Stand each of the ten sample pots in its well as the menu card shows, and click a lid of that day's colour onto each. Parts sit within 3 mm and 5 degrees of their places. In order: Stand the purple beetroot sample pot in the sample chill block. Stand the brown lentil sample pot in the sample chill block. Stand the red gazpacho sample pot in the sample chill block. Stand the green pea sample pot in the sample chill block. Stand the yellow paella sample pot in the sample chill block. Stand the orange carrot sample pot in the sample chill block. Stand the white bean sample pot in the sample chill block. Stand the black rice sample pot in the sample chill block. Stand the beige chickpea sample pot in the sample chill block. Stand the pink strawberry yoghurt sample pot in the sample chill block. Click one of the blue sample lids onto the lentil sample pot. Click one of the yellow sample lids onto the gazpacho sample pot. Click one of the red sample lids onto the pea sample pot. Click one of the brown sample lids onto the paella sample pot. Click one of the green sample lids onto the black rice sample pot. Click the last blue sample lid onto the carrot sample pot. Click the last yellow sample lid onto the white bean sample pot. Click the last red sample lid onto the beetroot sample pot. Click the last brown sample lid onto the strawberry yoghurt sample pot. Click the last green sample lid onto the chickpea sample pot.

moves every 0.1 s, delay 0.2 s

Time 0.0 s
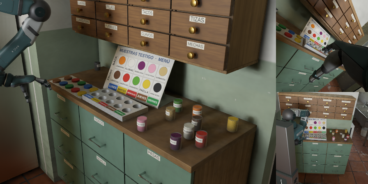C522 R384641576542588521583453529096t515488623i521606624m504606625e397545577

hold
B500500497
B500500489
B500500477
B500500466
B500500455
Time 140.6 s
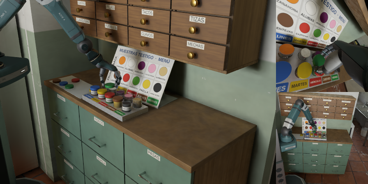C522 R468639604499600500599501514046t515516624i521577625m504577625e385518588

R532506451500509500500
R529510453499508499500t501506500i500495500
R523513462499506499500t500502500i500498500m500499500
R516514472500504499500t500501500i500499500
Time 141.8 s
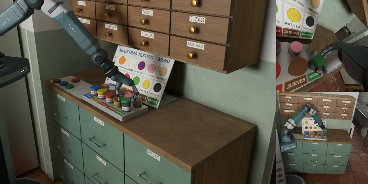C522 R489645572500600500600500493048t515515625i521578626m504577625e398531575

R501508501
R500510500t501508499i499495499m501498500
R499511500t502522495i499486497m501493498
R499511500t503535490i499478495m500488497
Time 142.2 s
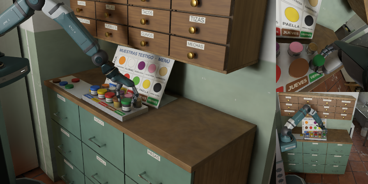C522 R490647572500600503599501489048t515515625i522578626m504577625e399532575

R500511500t503538488i499475494m500487497
R500513500
R500514500m501488497
Rt504537488
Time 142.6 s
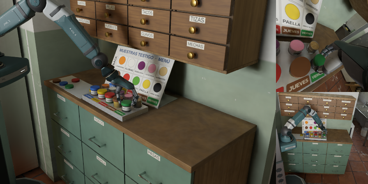C522 R489650572501600503599500489043t515518624i521576625m504576625e400534575

hold
hold
R499506500
R499502500t503529493i500482496m500492498
R499501500t501510498i500494499m500497499
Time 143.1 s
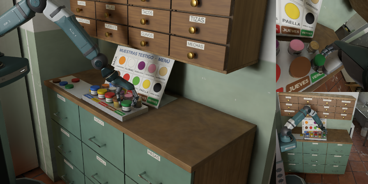C522 R490650572501600502599499489043t514517624i521576625m504575624e400534575

R499500501t500499500i500501500m500501500
Rt500497500i499503500m500503500
Rt500495500i500504500m500504500
Rt500495500i500505500m500506500
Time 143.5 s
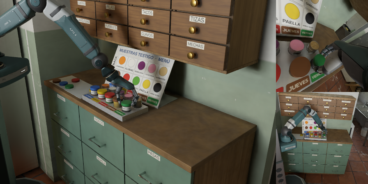C522 R489650572500600503599500489046t515516624i521577625m504576624e400534575

Rt500497500i500503500m500503500
R500498500t501500500i500501500m500501501
R499490500i500499500
R497481502t501500500i500501500m500501500
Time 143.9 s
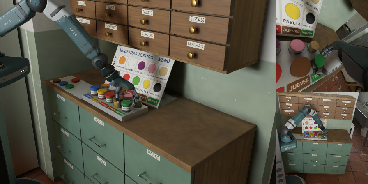C522 R489650573500600503599501490056t514511624i521582625m504582624e400534575

R490475511500498500500
R481475520500496500500
R471482531500494500500
R464489539500492500500
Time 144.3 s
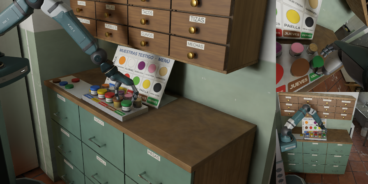C522 R488644574500600503600500490056t515511624i521583625m504582625e396529576

R460496543500491500500
R459499544500491501500
R459502545500490501500
R459503545500489501500
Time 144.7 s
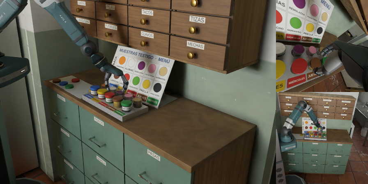C522 R474638588501600502600499501057t515511624i521583625m504583625e387519582

R459504545500489500500
R460505546500489500500
R460505546500488500500
R459505546500487501500
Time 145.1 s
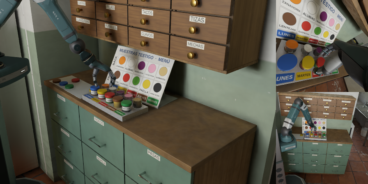C522 R457639606500600501599500515057t515511624i521583625m504583625e380514588

R459506546500487501500
R458508546500486501500
R458509546500486500500
R458510545500486500500
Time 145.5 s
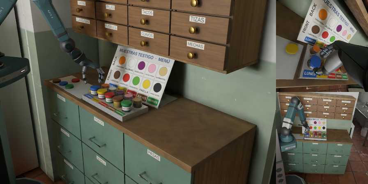C522 R440641623500600501594500533057t515511624i521583625m504583625e374512596

R458512545500485500500
R458513545500485500500
R458513545501485500500
R457513545500485501500
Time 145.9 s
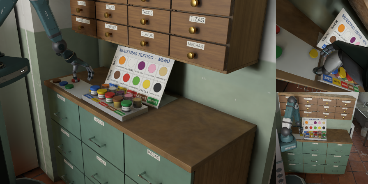C522 R424645640500600500586500551057t515511624i521583625m504583625e371512604

R457514545500485501500
R457514545500484500500
R457515544501485500500
R457515542501485500500
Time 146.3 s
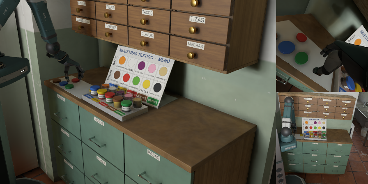C522 R407651657500600500573500569057t515511624i521583625m504583625e368515615

R463513535500488500500
R472510527500491500500
R484506516
R493502507501498500500
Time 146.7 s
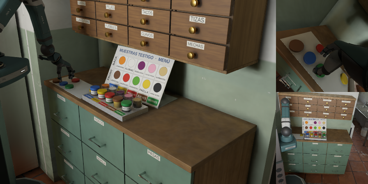C522 R391656673500600499557500582057t515511624i521583625m504583625e363519626

hold
hold
hold
hold
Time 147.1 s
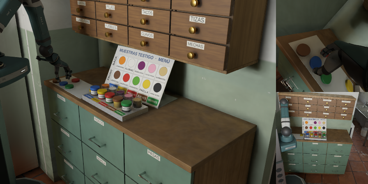C522 R387658677500600500553500585057t515511624i521583625m504583625e362521629

R500505500
R500511500
R500514500500501501500
R500514499t500506500i500494500m500494500
R501509499500500500500t500512500i500488500m500488500
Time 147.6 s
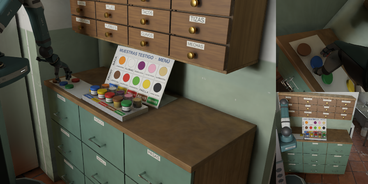C522 R387660677500600500553500585057t515511624i521583625m504583625e362523631

R500505500t500512500i500488500m500489500
R500502500t500501500i500501500m500502500
Rt500505499i500500499
Rt500507499i500498499m501502499
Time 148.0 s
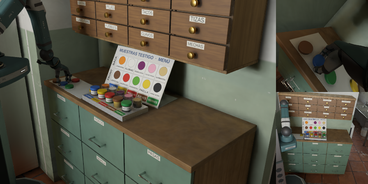C522 R387664677500600500554500584046t515515625i521576626m503576625e364525633

Rt500509499i500495500m501497500
R500500500
R501492499m500497500
R503482497500501500500
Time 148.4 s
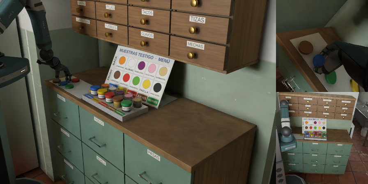C522 R387664677500600500554500584047t515516624i521578625m504578625e364525633

R512472492500503500500
R522469486500506500500
R534472480500510500500
R542478474500512500500
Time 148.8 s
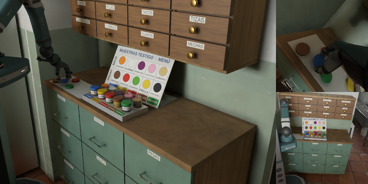C522 R389657675500600500555500583046t515517624i521578626m504578625e362520628

R547484471500513500500
R549488469500514500500t502507499i499494499m500497499
R551490468500514500500
R551491468499513500500
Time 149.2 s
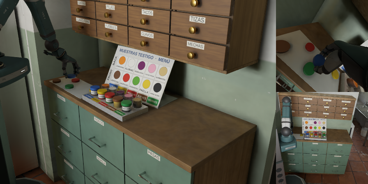C522 R405648666500600500568500573046t515517624i521578626m504578625e365514617

R551492468499512500500
R550493467500512499500
R551495466500512499500
R550497467500512499500
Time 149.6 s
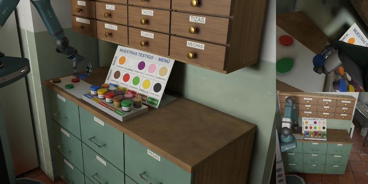C522 R425644655499600500581501559046t516516624i521577625m504577625e370514610

R550501467500511500500
R548504468500510500500
R540507473500508500500t499507500i500496500m500498500
R529508479500506499500
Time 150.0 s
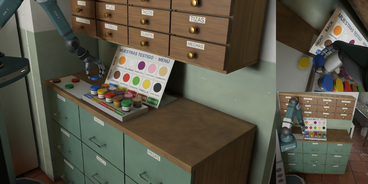C522 R445643642499600500590500545046t516516624i521577625m504577625e378516604

R516505487t499506500m500499500
Ri500497500
Rt500504500
Rt501503500i500498500m500499500
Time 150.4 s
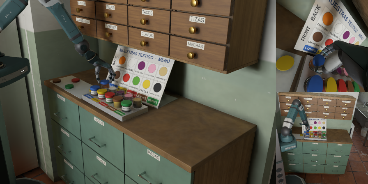C522 R457645634500600500593500536046t515516625i521577626m504577625e385521601

R500501499t501502500
R500503500i500499499
R499505500501501500500
R500508501
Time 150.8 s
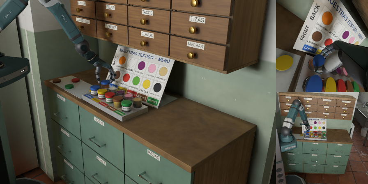C522 R457645633500600500593500536047t516516625i521578626m504578625e385521601

R500510500t500507499i500496500m500498500
R500511500t501518497i500488499m500494499
R499511500t502531492i499480496m501490497
R499511500t503537488i499476494m501487496
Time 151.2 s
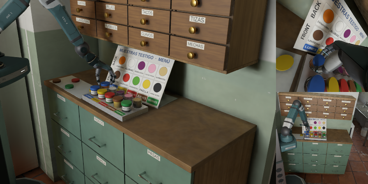C522 R457649634500600501593500536047t516516625i521578625m504578625e386523602

R500514500500500500500t503537488i499476494m501488497
R500514499t503538487i499475493m501487497
hold
R499510500
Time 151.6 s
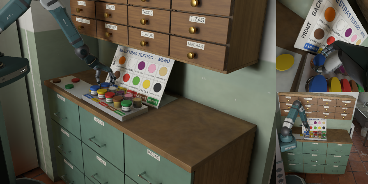C522 R457651634501600501593498535043t516518624i522576625m504576624e388524602

hold
hold
R499506500
R499502499t502530492i499482496m501491498
R499501500t500510498i499494499m500497499
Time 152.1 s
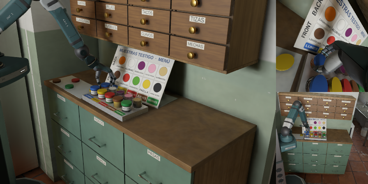C522 R458651634502600501593498535043t516518624i522575625m504576624e388524602

R499501500t500499500i500501500m500501500
Rt500497500i500503500m500503500
Rt500495500i500504500m500504500
Rt500494500i499505500m500506500
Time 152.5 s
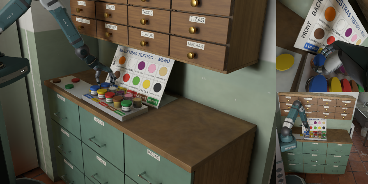C522 R457651634501600501593499535047t516516624i522577625m503577624e388524602

Rt500497500
R500498500i499501500m501500501
R500491501t500501500
R498484502t499500500i500501500m500500501
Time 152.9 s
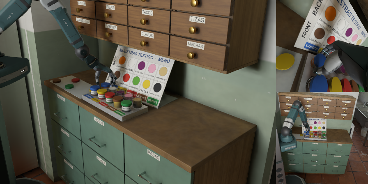C522 R457651634501600501593499536057t516511624i521582625m504583624e388524602

R493481508500498500500m500501500
R488485516500496500500
R482496524499493500500
R475509528499492500500
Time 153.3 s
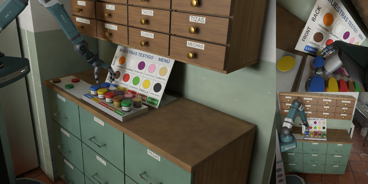C522 R456645636501600501593499537057t515511624i521583625m504583625e384521602

R470522527499492500500
R468530523500492501500
R472530517500494501500
R480523512500496500500
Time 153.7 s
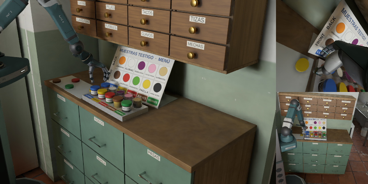C522 R445650646501600500588499547057t515511624i521583625m504583625e382521607

R489512506
R495504503500499500500
hold
hold
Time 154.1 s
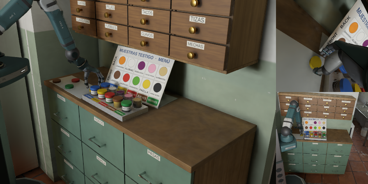C522 R438658650500600500585500552057t515511624i521583625m504583625e384525612

R500506500
R500512500
R500514500
R500513500t500506500i500493500m500494500
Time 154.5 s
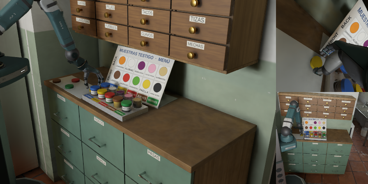C522 R438659650500600500585500552057t515511624i521583625m504583625e384526613

R500509500t500512500i500487500m500488500
R500505500t500512500i500488500m500488500
Rt500502500i500501500m500501500
Rt501507499i500500499m500502499
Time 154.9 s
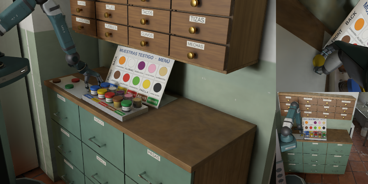C522 R438664650500600500585500552046t515515624i521576625m504576626e387530615

Rt501508499i500499499
Rt501509499i500495500m500497500
R500500500
R501492500i499494500
R502480498500501500500
R507465493500502500500
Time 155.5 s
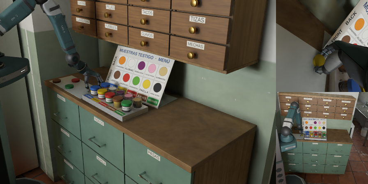C522 R438664650500600500585500552046t515516624i522577625m504578625e387530615

R513456486500504500500
R522457478500506500500
R530464472500508500500
R536476466500510500500
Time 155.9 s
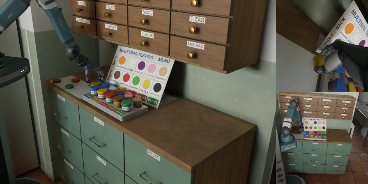C522 R441651648500600500587500550046t515516624i521577626m504577626e381521609

R539487462500511500500
R540499459500511500500
R539507460500510500500t500506499i500496499m500498499
R532512467499508500500t500502500i500499500m500499500
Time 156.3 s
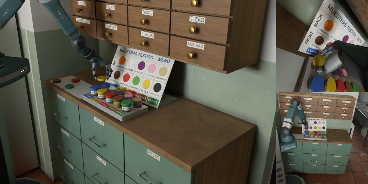C522 R454641635500600500593500538046t515516624i521577626m504577626e381517600

R522513477499505500500t500501500i500500501m500500501
R511509487t500501500i500499500m500500501
R504504494500501499500t500501500i500499500m500499500
Rm500499499
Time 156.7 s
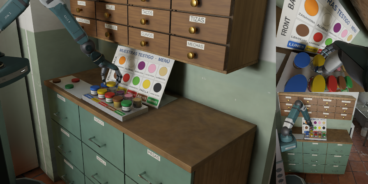C522 R467644622499600500596501527048t515515624i521578626m504578626e388522596

R500500499
hold
Rt500502500
Ri500498500
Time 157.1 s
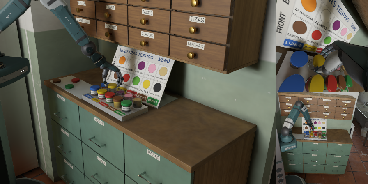C522 R468646621500600500597500526048t515515624i521578626m504578626e389523596

R499502500t500503500
R499504501m500499500
R499507501i500498499
R500509500500500499500t501507499i500494499m501497499
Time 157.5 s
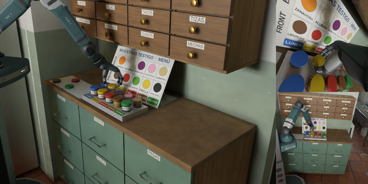C522 R468646621500600500597500526048t515515625i521578626m504578626e389523596

R500511500t502521496i499485497m501492498
R500511500t503534491i499477495m500488497
R499511500t503538488i499475493m500487496
R499514500t503539488i499475494m500487497
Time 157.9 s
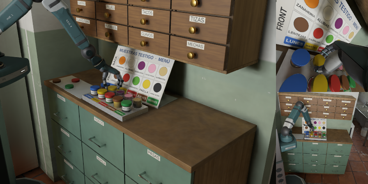C522 R468650621501600500597499526044t515517624i521576625m504576625e391525596

Ri499475493
Rt504538488
R499511499
hold
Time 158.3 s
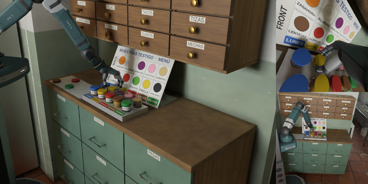C522 R468651621502600501597498526043t515517624i522575625m503575624e392527597

R499510500
R499506500
R499502499t502530492i499481496m501491498
R499501499t501510498i500493499m500497499
R499501500t500499500i500501500m500501500
Rt500497500i500503500m500503500
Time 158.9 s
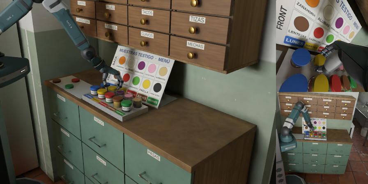C522 R468650621501600500597499526043t515517624i522575625m503576625e392526596

Rt500495500i500504500m500504500
Rt500495500i499506500m501506500
Rt500497500
R500498500t501500500i499501500m501501500
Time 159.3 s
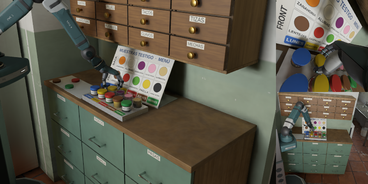C522 R468651621501600500597499526052t515513624i522579625m503580625e392526596

R499490501t500501500
R497481503500500500500t500499500i500501500m500500501
R491477510500498500500t500499500i500501500
R483480519500495500500
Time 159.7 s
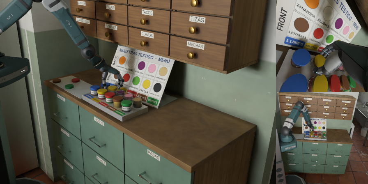C522 R468648621501600500597499526055t515511624i521582625m504582625e391525596

R473488530500492500500
R465496538500490501500
R461503543500489501500
R460507544500488501500
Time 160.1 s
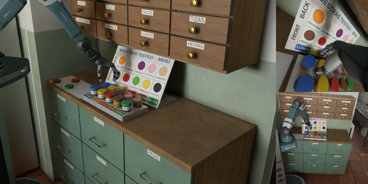C522 R460641630501600500594499534057t515510624i521583625m504583626e384519598

R460510544500488500500
R460511544500488500500
R460512545500488501500
R460512545500488501500
